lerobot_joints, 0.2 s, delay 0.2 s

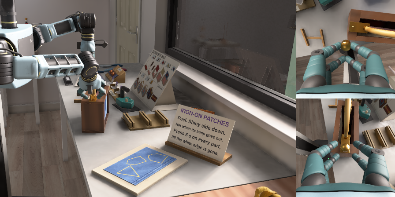R joints 104 71 -106 118 -50 56 -151, 410 -129 185, -2 71 -70, 100 6 3, 35, tips 19 -26 131, 19 26 131, -19 25 131, -19 -24 131. L joints 106 46 -87 124 -72 96 -7, 357 122 226, 0 0 -100, 8 -100 0, 16, tips 19 17 130, 19 -16 130, -19 -5 127, -19 5 127. Torso joints 658. Base. Camera 598 -1445 603, 3 95 -32, 100 -2 3
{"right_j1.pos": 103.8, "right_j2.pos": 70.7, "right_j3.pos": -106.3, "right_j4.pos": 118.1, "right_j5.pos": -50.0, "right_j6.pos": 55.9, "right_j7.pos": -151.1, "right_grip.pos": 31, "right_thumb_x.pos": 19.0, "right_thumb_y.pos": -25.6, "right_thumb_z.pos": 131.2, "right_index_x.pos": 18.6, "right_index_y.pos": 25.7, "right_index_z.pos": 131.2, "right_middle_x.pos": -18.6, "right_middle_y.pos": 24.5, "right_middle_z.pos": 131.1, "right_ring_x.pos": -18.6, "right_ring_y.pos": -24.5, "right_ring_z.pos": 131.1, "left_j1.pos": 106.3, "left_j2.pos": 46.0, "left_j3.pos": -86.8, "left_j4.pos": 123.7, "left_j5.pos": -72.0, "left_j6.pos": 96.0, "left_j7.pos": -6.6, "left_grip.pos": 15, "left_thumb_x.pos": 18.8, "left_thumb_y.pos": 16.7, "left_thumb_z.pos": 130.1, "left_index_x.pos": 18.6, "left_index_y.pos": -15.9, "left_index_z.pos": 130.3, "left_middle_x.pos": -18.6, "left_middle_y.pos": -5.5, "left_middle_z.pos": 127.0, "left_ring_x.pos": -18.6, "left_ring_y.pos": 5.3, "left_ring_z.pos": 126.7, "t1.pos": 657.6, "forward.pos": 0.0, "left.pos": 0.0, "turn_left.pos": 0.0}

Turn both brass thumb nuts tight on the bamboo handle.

{"right_j1.pos": 111.3, "right_j2.pos": 52.3, "right_j3.pos": -106.4, "right_j4.pos": 107.0, "right_j5.pos": -53.9, "right_j6.pos": 76.2, "right_j7.pos": -159.8, "right_grip.pos": 32, "right_thumb_x.pos": 19.0, "right_thumb_y.pos": -25.8, "right_thumb_z.pos": 131.2, "right_index_x.pos": 18.6, "right_index_y.pos": 26.6, "right_index_z.pos": 131.1, "right_middle_x.pos": -18.6, "right_middle_y.pos": 26.4, "right_middle_z.pos": 130.8, "right_ring_x.pos": -18.6, "right_ring_y.pos": -26.5, "right_ring_z.pos": 131.1, "left_j1.pos": 103.1, "left_j2.pos": 41.6, "left_j3.pos": -84.8, "left_j4.pos": 115.4, "left_j5.pos": -75.4, "left_j6.pos": 98.0, "left_j7.pos": -42.1, "left_grip.pos": 1, "left_thumb_x.pos": 18.8, "left_thumb_y.pos": 2.7, "left_thumb_z.pos": 125.0, "left_index_x.pos": 18.6, "left_index_y.pos": 6.2, "left_index_z.pos": 120.2, "left_middle_x.pos": -18.6, "left_middle_y.pos": 5.4, "left_middle_z.pos": 121.2, "left_ring_x.pos": -18.6, "left_ring_y.pos": -5.5, "left_ring_z.pos": 121.9, "t1.pos": 657.3, "forward.pos": -0.1, "left.pos": 0.0, "turn_left.pos": 0.0}
